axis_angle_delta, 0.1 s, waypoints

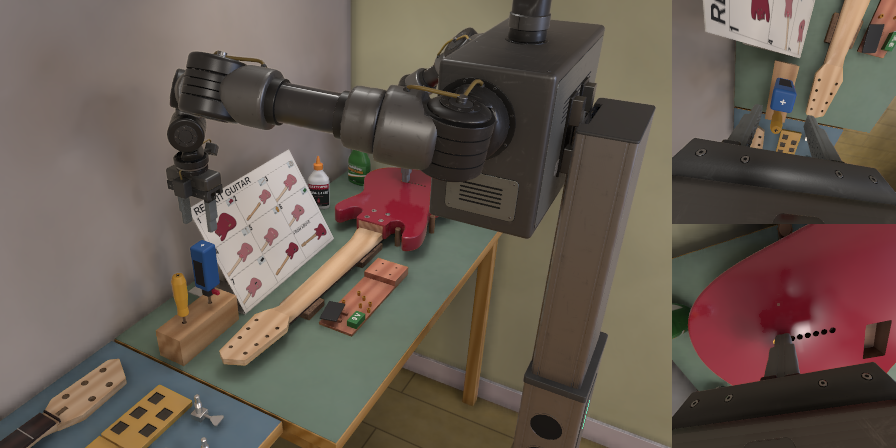R 513 -583 87, 1 -1 -100, -100 1 -1, 0. L 632 212 287, 1 -1 -100, -100 2 -1, 60. Base. Camera -228 1084 951, 45 -75 -49, -86 -51 -1

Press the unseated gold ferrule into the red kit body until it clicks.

right position: -0.1 0.5 0.4; rotation: 0.56 0.79 -0.24 0.6; gripper: 0.0
left position: 0.2 -0.2 0.0; rotation: -0.74 -0.67 0.01 0.1
